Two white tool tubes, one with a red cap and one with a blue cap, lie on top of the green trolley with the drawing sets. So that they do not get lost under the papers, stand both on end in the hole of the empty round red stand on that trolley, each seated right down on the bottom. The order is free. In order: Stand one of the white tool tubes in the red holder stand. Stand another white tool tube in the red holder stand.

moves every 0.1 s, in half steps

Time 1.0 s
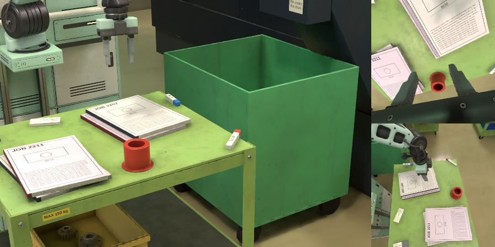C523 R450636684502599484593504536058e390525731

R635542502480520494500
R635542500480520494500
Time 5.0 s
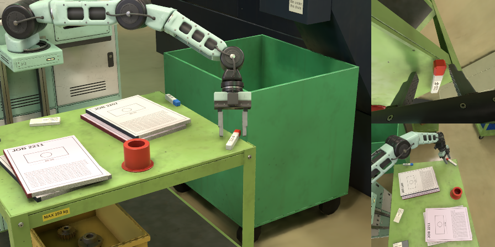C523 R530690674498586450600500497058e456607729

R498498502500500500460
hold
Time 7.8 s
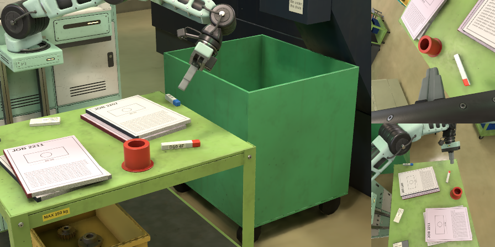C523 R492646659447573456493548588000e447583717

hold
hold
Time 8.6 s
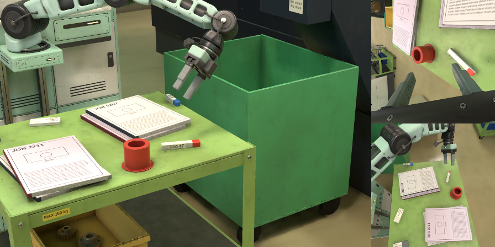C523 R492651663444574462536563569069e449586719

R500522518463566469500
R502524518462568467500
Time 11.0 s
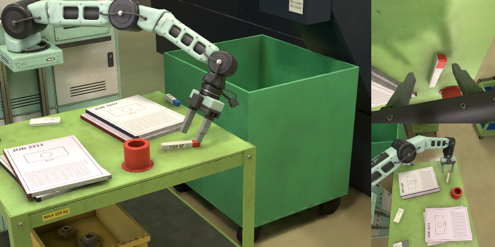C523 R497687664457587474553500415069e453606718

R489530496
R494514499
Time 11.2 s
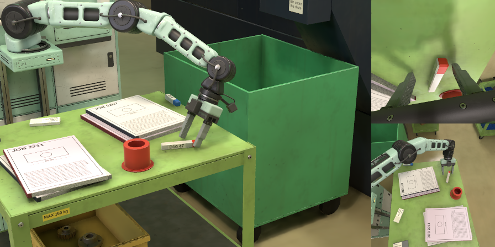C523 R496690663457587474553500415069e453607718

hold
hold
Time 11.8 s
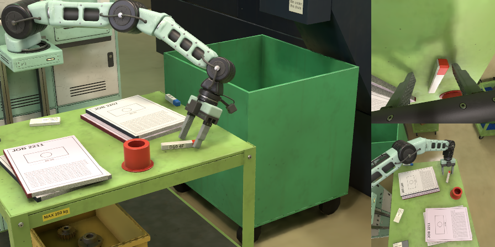C523 R496690663457587474553500415069e453607718

hold
hold
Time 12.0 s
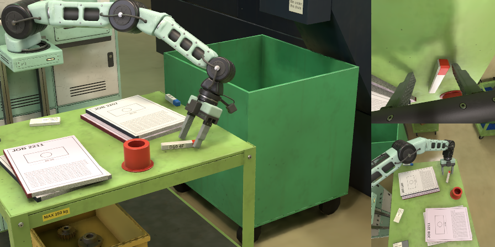C523 R496690663457587474553500415069e453607718

hold
R498498500500500500460
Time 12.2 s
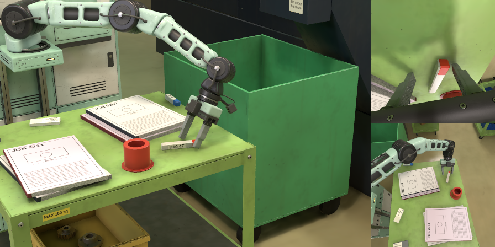C523 R496690663457587474553500415069e453607718

R498498500500500500460
R498498502500500500460
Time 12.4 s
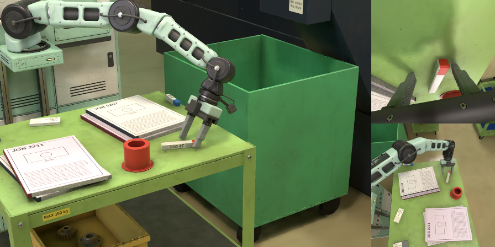C523 R496690663457587474553500415051e453607718

R498498502500500500460
R498498502500500500464
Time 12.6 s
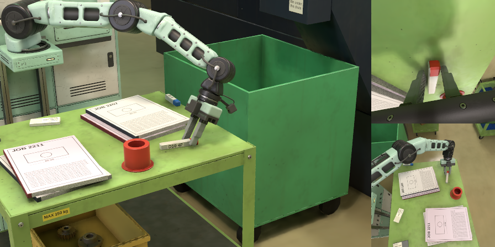C523 R496690663457587474553500415029e453607718

hold
hold
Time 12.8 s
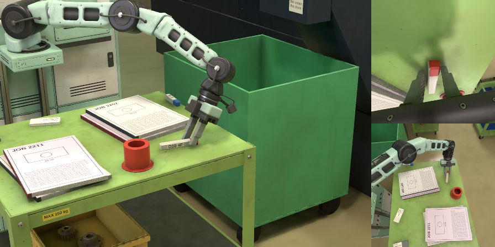C523 R496690663457587474553500415020e453607718

hold
hold
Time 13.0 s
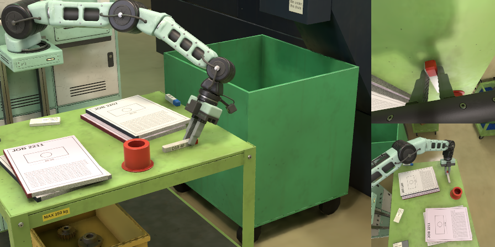C523 R496690663457587474553500415017e453607718

hold
R500498502
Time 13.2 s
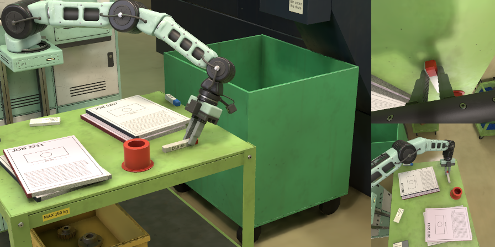C523 R496690663457587474553500415017e453607718

hold
hold
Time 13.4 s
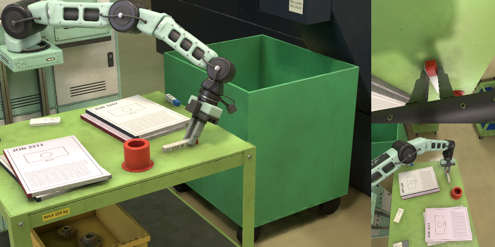C523 R496690663457587474553501415017e453607718

hold
R485476505
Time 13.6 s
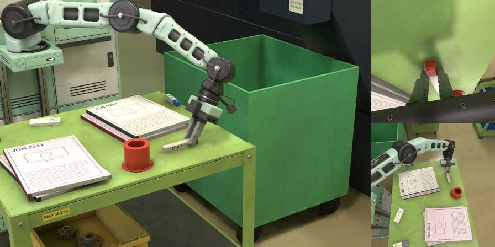C523 R496690663457587474553501415017e453607718

R472454510500496502500
R464434514507484515500
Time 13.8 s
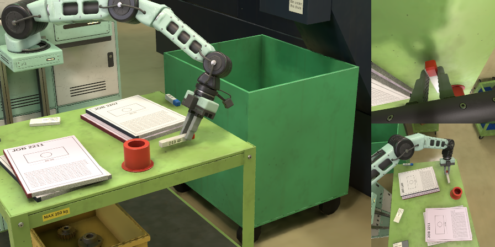C523 R493685664457586473555501416017e453600720

R460434513515470534500
R463438508521456549500
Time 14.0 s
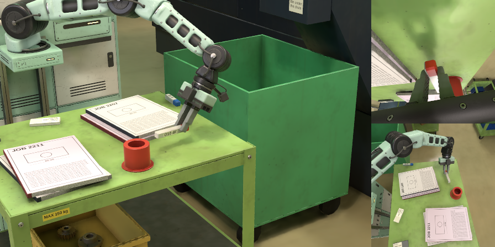C523 R489678665449582473563514424017e452595721

R467444507524450556500
R470450504525450558500
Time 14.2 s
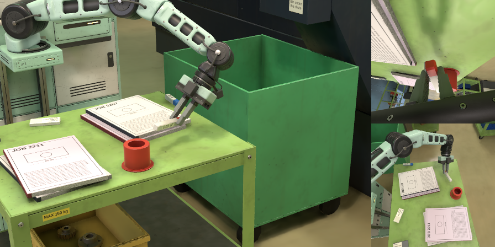C523 R486673666439573470571534439017e453597722

R474452502525450558500
R475452499525448558500
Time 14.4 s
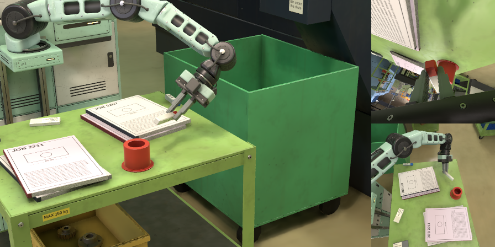C523 R484670665433566466572548451017e454599723

R479454496525448558500
R480456494524448556500
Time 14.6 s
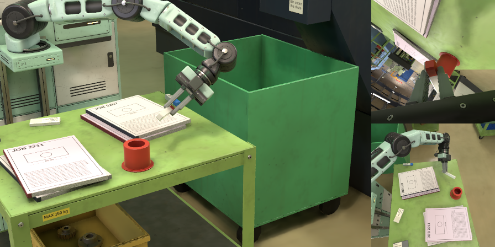C523 R482664665427552456566570473017e454600726

R482458492526450556500e503480524
R486458493526448556500e504470526
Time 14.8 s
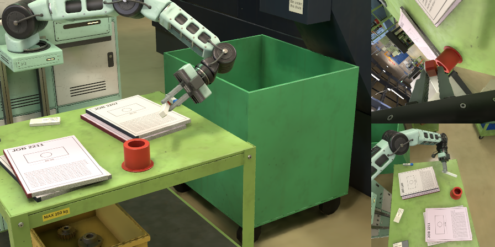C523 R480661664426545449558580487017e455598728

R486462491527448558500
R488464490524448556500
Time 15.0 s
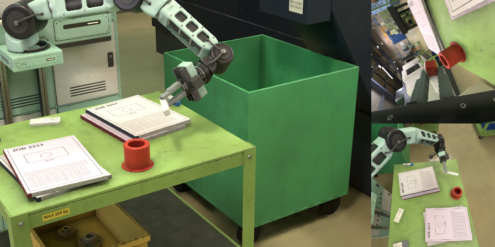C523 R479657663430533437536593508017e455594731

R489464486524448556500
R491466486524448556500
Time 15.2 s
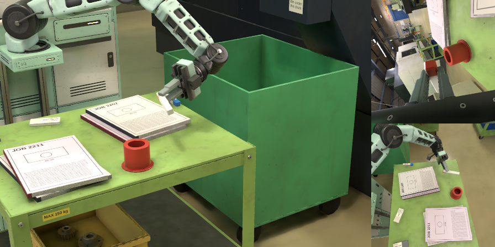C523 R478654661434527430520596518017e454589735

R491470486524450556500
R493472485526448556500
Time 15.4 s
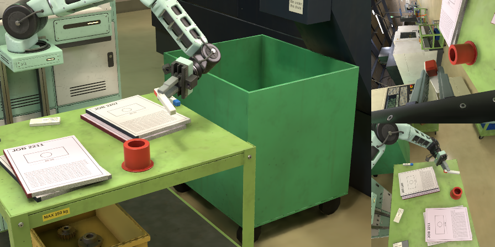C523 R477651659446520419491595530017e453584738

R492474483526448556500
R494476483526448556500
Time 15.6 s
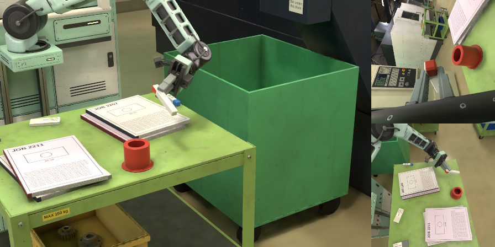C523 R477649658454519413473590534017e451578740

R494480483524450556500
R494482481524450556500e467438499
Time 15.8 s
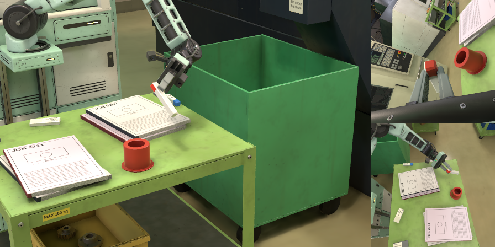C523 R476647655470519407444576534017e448572741

R494486481526448556500
R491488479526448554500
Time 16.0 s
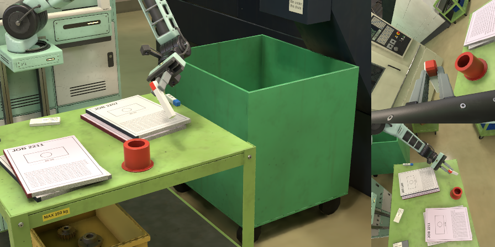C523 R476645653483524404425560528017e445565740

R493490479526448554500
R493494479526450556500
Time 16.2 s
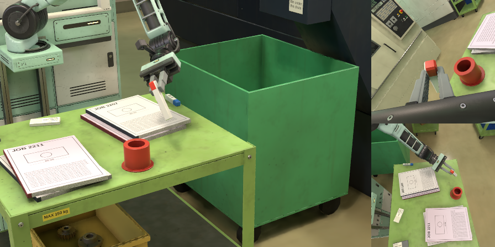C523 R475645651495530405411541517017e441559739

R493496477524450556500
R491498475524450554500
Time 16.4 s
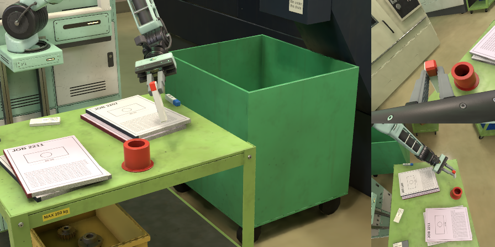C523 R475645649503536407404527508017e436554737

R488500474523454550500
R488502472518468535500
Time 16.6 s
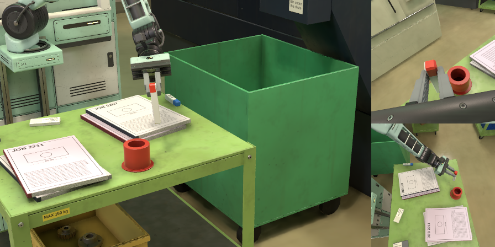C523 R473645645511547412401505490017e432550734

R490500472510480520500
R494498481
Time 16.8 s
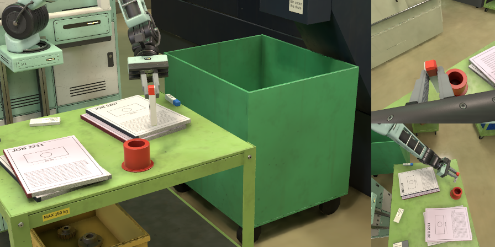C523 R473645642514550414401500484017e430549732

hold
hold
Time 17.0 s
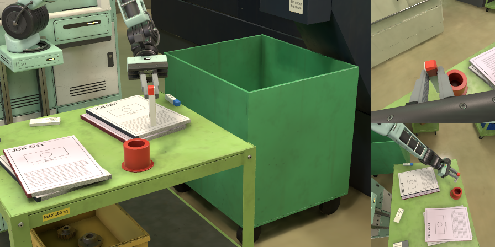C523 R473645642514550415401500484017e430548731

R498498502
hold
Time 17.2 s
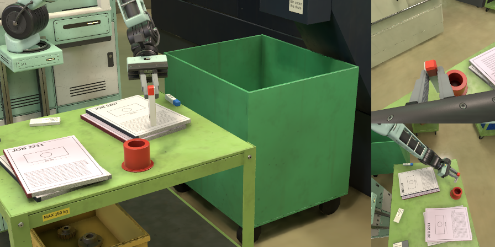C523 R472645642514550415401500484017e430548731

R487498488
R468498464
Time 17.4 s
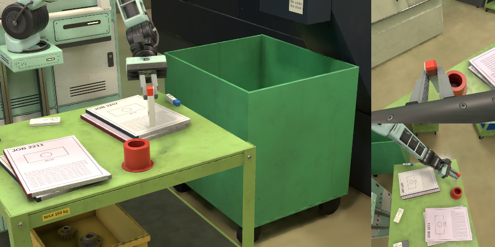C523 R471645640514550414401500484017e429548731

R454500447
R454504447
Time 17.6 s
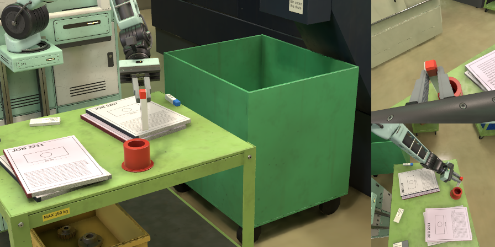C523 R467646636514550414401500484017e428548727

R463510459
R474518473
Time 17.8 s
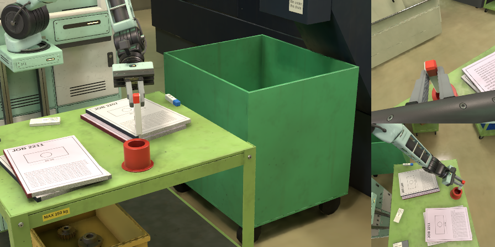C523 R463647630514550415401500484017e427549724

R487526486
R495532495
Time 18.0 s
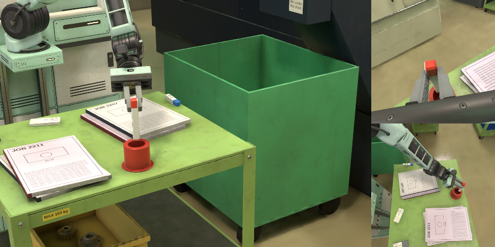C523 R462650629514550414401500484017e427550721

R498542502
R499554504
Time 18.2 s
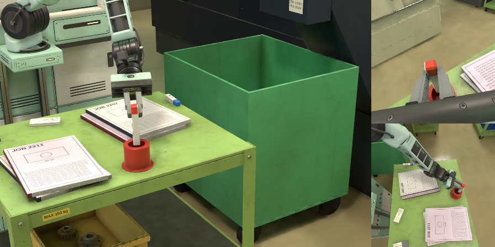C523 R462655629514550414401500484017e429553719

R498560502
R500562502
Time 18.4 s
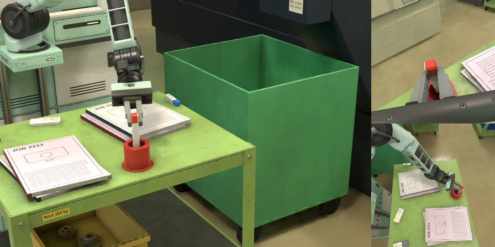C523 R462662629514550414401500484017e432557717

R500552502
R498538502
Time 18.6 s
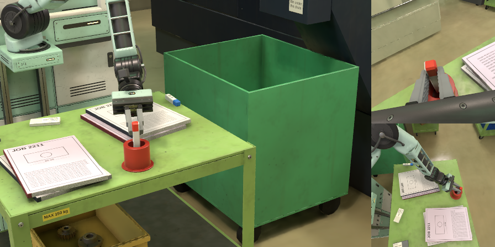C523 R462667629514550414401500484017e434562715

R498522502
R500514502
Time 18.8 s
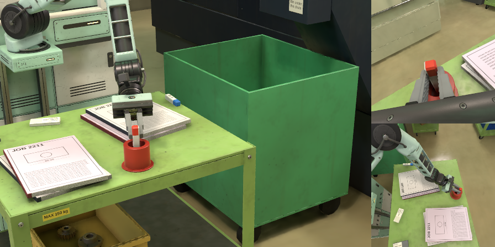C523 R462669629514550414401500484017e435564714

R500506502
R498502502
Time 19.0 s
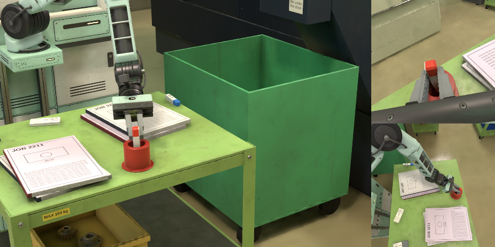C523 R462670629514550414401500484017e435564713

hold
hold
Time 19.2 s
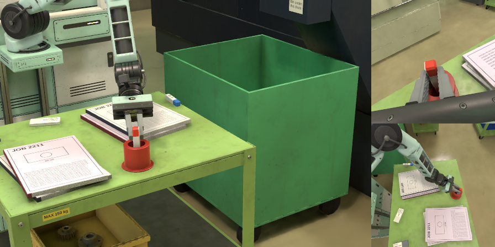C523 R462670629514549414401500484017e435565713

R498502502500500500515
hold
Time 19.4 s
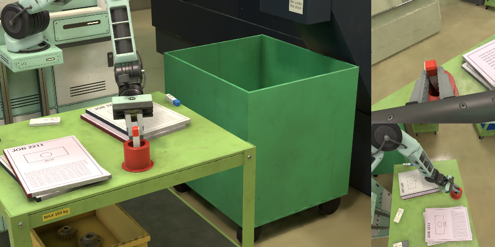C523 R462670629514549414401500484018e435565713

hold
hold
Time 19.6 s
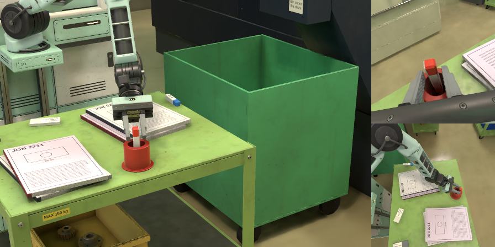C523 R462670629514549414401500484032e435565713

hold
hold
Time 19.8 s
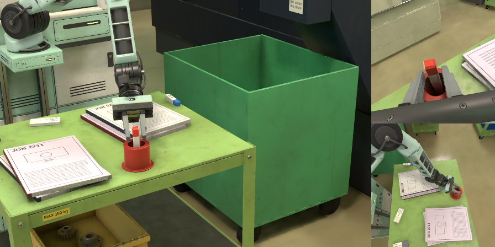C523 R462670629514549414401500484032e435565713

R497474515
R497448531502500502500
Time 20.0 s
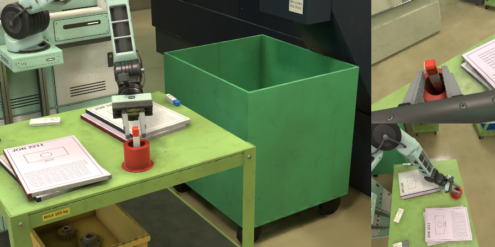C523 R462669629514550414401500484032e435564714

R500420557513498503500
R503414579524496509500
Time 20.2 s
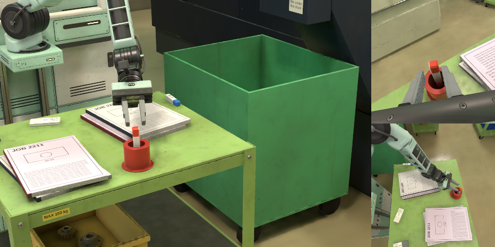C523 R461662634514552416401500484032e432556719

R510432596533496511500
R519464600535494511500
